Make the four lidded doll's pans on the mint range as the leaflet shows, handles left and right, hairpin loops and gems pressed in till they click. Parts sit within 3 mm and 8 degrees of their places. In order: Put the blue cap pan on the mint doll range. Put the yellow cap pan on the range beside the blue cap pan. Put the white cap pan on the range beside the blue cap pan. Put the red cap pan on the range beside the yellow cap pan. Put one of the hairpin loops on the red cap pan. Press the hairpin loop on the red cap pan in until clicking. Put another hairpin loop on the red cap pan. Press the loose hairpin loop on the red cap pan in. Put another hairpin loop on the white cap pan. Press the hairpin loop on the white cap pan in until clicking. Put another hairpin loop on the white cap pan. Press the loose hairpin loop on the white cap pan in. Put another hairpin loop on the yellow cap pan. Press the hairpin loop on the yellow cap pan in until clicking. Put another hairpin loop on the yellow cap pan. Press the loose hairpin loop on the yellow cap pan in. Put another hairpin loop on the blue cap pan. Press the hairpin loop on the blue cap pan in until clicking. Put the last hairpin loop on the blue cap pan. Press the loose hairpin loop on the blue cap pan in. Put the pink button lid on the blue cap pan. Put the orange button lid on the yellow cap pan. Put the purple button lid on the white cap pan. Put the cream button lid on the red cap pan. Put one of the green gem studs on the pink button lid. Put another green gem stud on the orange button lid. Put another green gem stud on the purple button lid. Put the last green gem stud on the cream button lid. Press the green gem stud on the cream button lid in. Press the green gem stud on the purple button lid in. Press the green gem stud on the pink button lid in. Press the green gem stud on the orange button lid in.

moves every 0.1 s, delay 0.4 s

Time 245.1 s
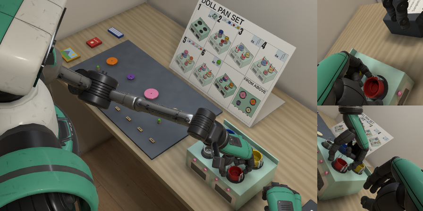C545 R568720383504587550507450586012t515533624i521560625m504561625r488561622l472563609e489702314 L552730416500600500401500485026t515482625i515425626m506456574r490460566l478461560e457695458

Lt500497499i500504499
Lt500493498i500508498m500500497r500500498l501500498
Lt501491498i501509498r500500497
Lt501490498i501509498m500500497l501499497
Lm500500497r500500497l501499497
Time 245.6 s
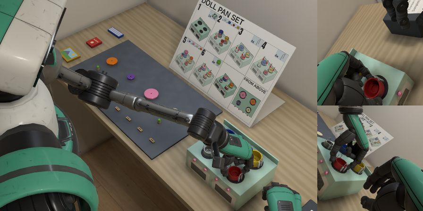C545 R568720383504587550507450586012t515533624i521560625m504561625r488561622l472563609e489702314 L552730416500600500401500485021t515479625i515430626m506456574r490460566l478461560e457695458

Lm500500497r500500497
Lm500500497r500500497l500500498
Lt500491499m500500497r500500497l500500498
hold
L500498499m500500497r500499497l500499498
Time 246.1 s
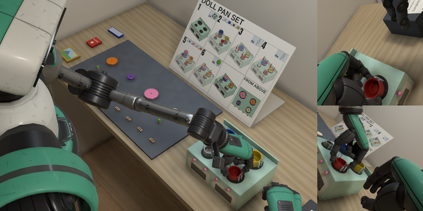C545 R568720383504587550507450586012t515533624i521560625m504561625r488561622l472563609e489702314 L552730416500600500401500485020t515478624i515431626m506456571r490460563l479460557e457695458

L501497499
L501496499m500500497r500499498l500499498
L501497499500501500500
L501498499m500499498r500499499
